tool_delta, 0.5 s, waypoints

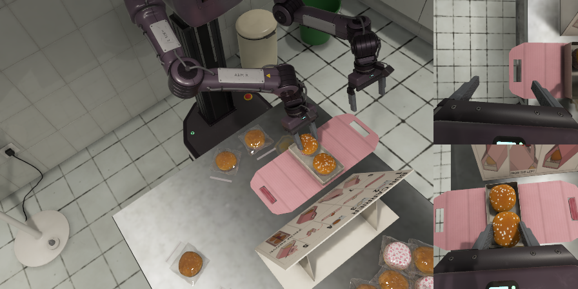R 143 1074 648, 26 89 -38, -83 0 -56, 54. L 362 1052 782, 16 94 -30, -87 -1 -49, 110. Base. Camera 1159, -13 84 52, 99 15 0

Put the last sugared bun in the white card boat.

R499494503500501500499 L500500500500500500500 B500500500
